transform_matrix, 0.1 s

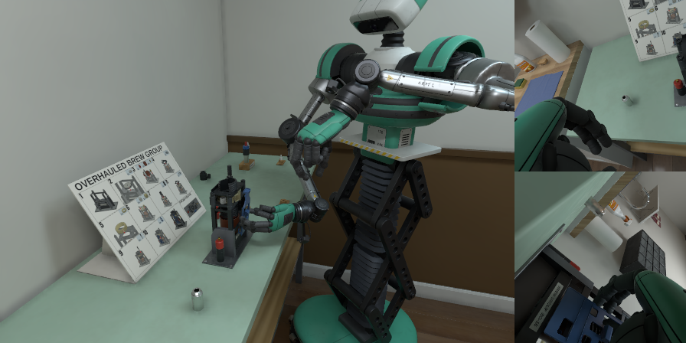R 506 -17 108, 71 -70 10, 70 71 2, 53, tips 15 13 125, 24 80 125, 6 81 125, -10 43 56, -22 42 51. L 457 216 314, -1 -1 -100, -98 17 1, 20, tips 15 -30 124, 24 -64 125, 6 -64 126, -10 -41 66, -22 -39 60. Base. Camera 854 727 551, -43 -83 -35, -89 46 -2
right matrix: 0.085 0.699 0.710 0.506 -0.052 0.715 -0.698 -0.017 -0.995 0.022 0.097 0.108; gripper: 0.053; thumb: 0.015 0.013 0.125; index: 0.024 0.080 0.125; middle: 0.006 0.081 0.125; ring: -0.010 0.043 0.056; little: -0.022 0.042 0.051
left matrix: -0.175 -0.985 -0.007 0.457 -0.985 0.175 -0.008 0.216 0.009 0.005 -1.000 0.314; gripper: 0.020; thumb: 0.015 -0.030 0.124; index: 0.024 -0.064 0.125; middle: 0.006 -0.064 0.126; ring: -0.010 -0.041 0.066; little: -0.022 -0.039 0.060
base: 0.000 0.000 0.000

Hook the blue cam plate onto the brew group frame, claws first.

right matrix: 0.084 0.699 0.710 0.511 -0.053 0.714 -0.698 -0.021 -0.995 0.021 0.097 0.108; gripper: 0.038; thumb: 0.016 0.030 0.122; index: 0.023 0.071 0.125; middle: 0.006 0.073 0.123; little: -0.021 0.042 0.051
left matrix: -0.175 -0.985 -0.007 0.457 -0.985 0.175 -0.007 0.216 0.009 0.005 -1.000 0.314; thumb: 0.015 -0.029 0.124; little: -0.021 -0.039 0.060
